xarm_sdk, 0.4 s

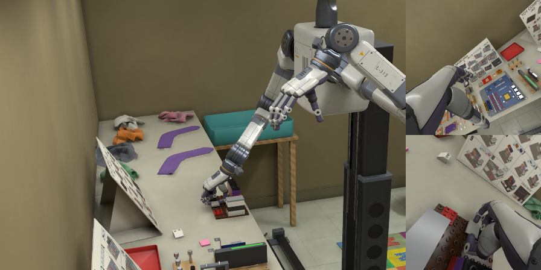R 429 -165 11, 0 0 -100, 100 -3 0, 16, tips 17 25 106, 18 67 107, 6 45 64, -10 43 57, -22 42 51. L 309 451 537, 0 0 -100, -100 0 0, 96, tips 15 12 123, 21 -106 124, 4 -106 125, -13 -107 122, -28 -104 102. Base. Camera 715 1605 948, -14 -93 -34, -98 17 -7
right.set_servo_cartesian([428.5, -165.4, 11.4, 179.9, -0.1, 88.3])
right.set_gripper_position(141)
right.move_thumb(17.2, 25.2, 106.3)
right.move_index(18.4, 67.4, 107.3)
right.move_middle(6.5, 44.7, 63.6)
right.move_ring(-10.0, 42.7, 56.6)
right.move_little(-21.9, 41.8, 50.9)
left.set_servo_cartesian([309.2, 451.0, 536.8, -179.9, 0.0, -90.0])
left.set_gripper_position(850)
left.move_thumb(15.0, 12.0, 123.1)
left.move_index(21.1, -105.7, 124.2)
left.move_middle(4.0, -106.2, 125.3)
left.move_ring(-12.6, -106.9, 121.5)
left.move_little(-28.1, -104.4, 102.2)
base.move(0.0, 0.0, 0.0)

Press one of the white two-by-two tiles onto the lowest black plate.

right.set_servo_cartesian([430.5, -165.3, 18.5, 180.2, 0.0, 88.3])
right.set_gripper_position(199)
right.move_thumb(17.1, 20.2, 107.5)
right.move_index(18.3, 71.4, 107.4)
right.move_middle(6.5, 44.2, 65.0)
right.move_ring(-10.1, 42.2, 57.6)
right.move_little(-21.6, 41.8, 50.8)
left.set_servo_cartesian([310.6, 450.6, 536.9, -180.0, 0.0, -90.0])
base.move(0.0, -0.2, 0.0)
